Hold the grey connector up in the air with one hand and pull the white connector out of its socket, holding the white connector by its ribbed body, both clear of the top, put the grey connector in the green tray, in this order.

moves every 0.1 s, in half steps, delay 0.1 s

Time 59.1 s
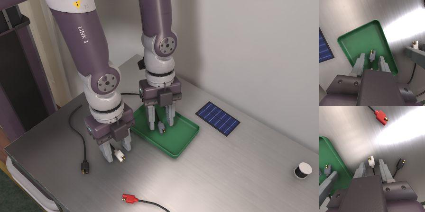C549 R485644335510599487423500437042e456522350 L512642356508596474405500469042e489522392

R495450504 L495450507
R494428505 L495428509
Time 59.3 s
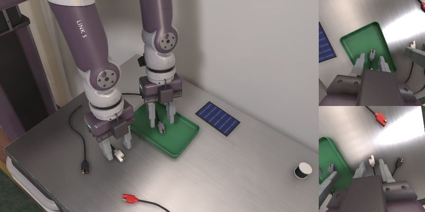C549 R485640335511599487423500437042e456519350 L512638356508596473405500469042e488520393

R492414506 L495416509
R489414506 L493414511
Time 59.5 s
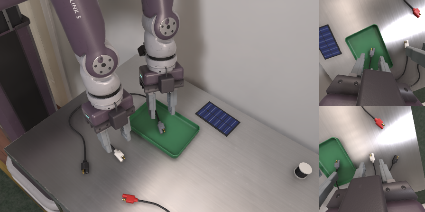C549 R485631336511599487423500437042e454512350 L512629357509596473405500469042e488512394

R491432505 L493432511
R495458504 L495458507
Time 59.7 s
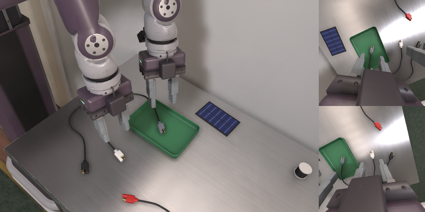C549 R484622336511598487423500436042e452503351 L512620358509596473405500469042e487503395

R497480503 L497482503
L497496503
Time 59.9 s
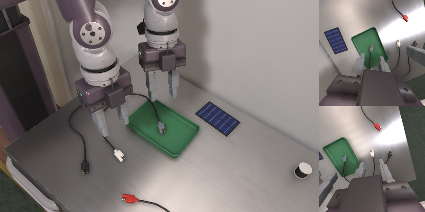C549 R484618337511599487423500436042e450498352 L512616358509596473405500469042e486498396

R497498500
L497498503
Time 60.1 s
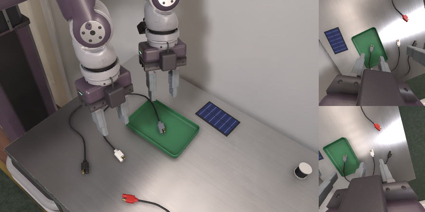C549 R484618337511599487423500436042e450498352 L512616359508596474405500469042e486498396

hold
hold
